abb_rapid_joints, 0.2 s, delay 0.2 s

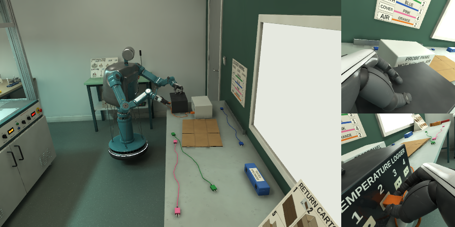R joints 41 25 -50 115 -22 -84 131, 604 -140 54, 75 39 -53, 48 -87 4, 9, tips 16 31 124, 15 64 125, 7 45 63. L joints 67 5 -44 74 38 -45 72, 690 -81 135, 12 -85 -52, -99 -13 -2, 12, tips 16 -27 124, 15 -66 125, 7 -43 75. Torso joints 203. Base. Camera 1392 -2173 867, -33 86 -39, 94 33 -5
T_ROB_R: MoveAbsJ [41.1,25.4,-49.6,115.3,-21.5,-83.8,131.3], vmax, fine, tool0;
T_ROB_R: g_MoveTo 8.6;
T_ROB_R: Set_thumb [16.4,30.7,123.9];
T_ROB_R: Set_index [15.1,63.9,125.4];
T_ROB_R: Set_middle [6.7,44.7,62.9];
T_ROB_L: MoveAbsJ [67.2,5.4,-44.1,73.9,37.5,-45.2,72.3], vmax, fine, tool0;
T_ROB_L: g_MoveTo 12.5;
T_ROB_L: Set_thumb [16.1,-27.1,124.1];
T_ROB_L: Set_index [15.0,-65.9,125.4];
T_ROB_L: Set_middle [6.5,-43.2,74.5];
Set_torso [203.0];
Set_base [0.0,0.0,0.0];

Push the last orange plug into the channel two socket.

T_ROB_R: MoveAbsJ [41.4,25.0,-49.5,114.6,-21.3,-83.4,131.1], vmax, fine, tool0;
T_ROB_R: g_MoveTo 0.0;
T_ROB_R: Set_thumb [19.3,62.7,109.9];
T_ROB_R: Set_index [21.6,30.0,109.5];
T_ROB_R: Set_middle [6.7,44.7,63.0];
T_ROB_L: MoveAbsJ [67.0,5.1,-44.6,72.6,37.7,-45.2,71.7], vmax, fine, tool0;
T_ROB_L: g_MoveTo 14.1;
T_ROB_L: Set_thumb [7.0,-26.0,124.2];
T_ROB_L: Set_index [13.8,-66.3,124.5];
T_ROB_L: Set_middle [6.5,-43.2,74.7];
Set_base [-0.1,-0.1,0.0];
